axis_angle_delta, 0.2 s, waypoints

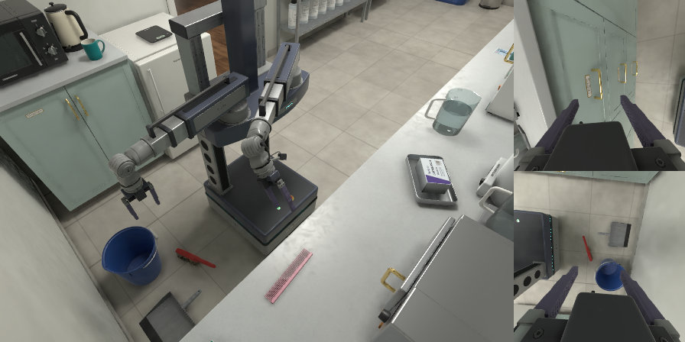R 101 -667 170, 0 0 -100, 0 -100 0, 80. L 482 -330 217, 59 0 -81, -81 0 -59, 80. Camera 866 -786 1072, -50 44 -75, 70 71 -5

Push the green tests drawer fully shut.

done
